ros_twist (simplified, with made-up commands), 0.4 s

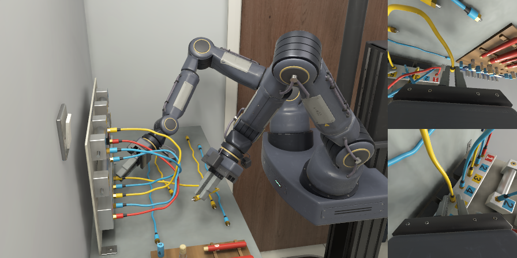R 658 -23 79, 70 57 -43, 0 60 80, 20. L 441 159 108, 65 28 -71, -40 91 0, 11. Base. Camera 616 1055 727, -15 -89 -42, -99 17 0

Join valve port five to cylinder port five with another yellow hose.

right_twist: {linear: {x: -0.059, y: -0.009, z: 0.004}, angular: {x: 0.00, y: 0.00, z: 0.00}}
right_gripper: {position: 0.023}
left_twist: {linear: {x: 0.016, y: 0.007, z: 0.021}, angular: {x: -0.23, y: -0.02, z: -0.14}}
left_gripper: {position: 0.000}
cmd_vel: {linear: {x: 0.000, y: 0.000}, angular: {z: 0.000}}
